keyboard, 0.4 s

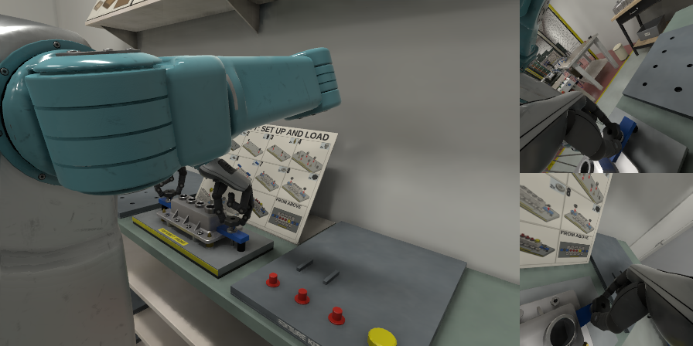R -49 268 614, 0 100 0, 98 0 -21, 18, tips 16 23 124, 15 68 125, 7 45 62. L -240 268 785, 0 100 -1, 89 1 47, 18, tips 15 -23 124, 16 -68 125, 6 -45 63. Base. Camera 355, 1 25 97, 100 -4 0

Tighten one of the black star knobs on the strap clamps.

R> d1 f2 e1 x2 thumb -3 -15 3 index -1 12 3 L> r1 e1 x2 thumb -1 14 3 index -1 -13 3
